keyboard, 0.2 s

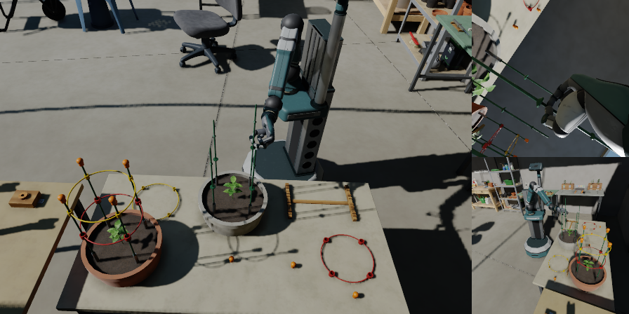R 81 916 972, -80 16 -58, 58 -4 -82, 0, tips 18 37 106, 19 52 108, 6 45 63. Base. Camera 1911, 1 71 70, 100 -2 0

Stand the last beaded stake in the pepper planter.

> a2 f7 s1 i1 l1
